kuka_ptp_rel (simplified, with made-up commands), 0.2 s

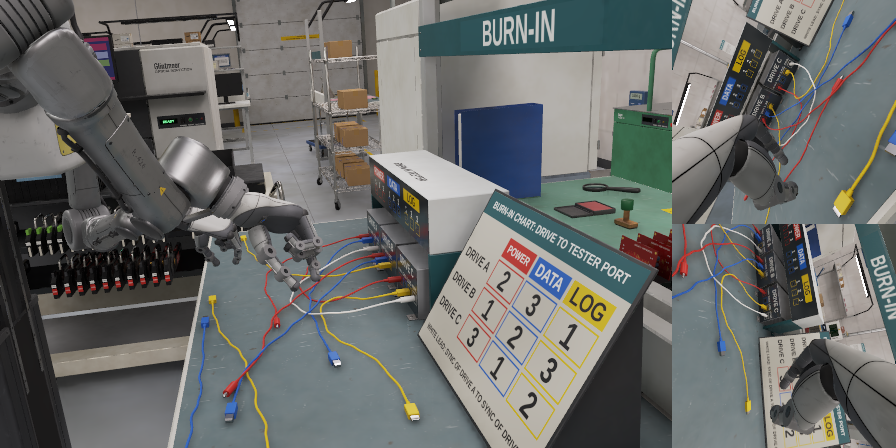R joints 73 86 -125 131 -17 -51 75, 510 -375 207, 35 -45 -82, 80 60 1, 15, tips 15 29 134, 17 72 136, 7 47 80, -11 43 71. L joints -8 7 -60 119 -48 -94 32, 367 75 98, 11 41 -90, -99 15 -5, 15, tips 15 -28 134, 16 -73 136, 6 -47 80, -11 -44 72. Torso joints 906. Base. Camera 459 -1195 523, 12 95 -28, 99 -15 -7

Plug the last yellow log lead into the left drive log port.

R: PTP_REL {A1 -0.01, A2 -0.02, A3 0.02, A4 -0.14, A5 0.01, A6 0.15, A7 0.04}
R: GRIP(14.4)
L: PTP_REL {A1 -1.45, A2 -2.86, A3 -0.99, A4 -5.86, A5 -5.08, A6 -3.49, A7 2.86}
L: GRIP(14.6)
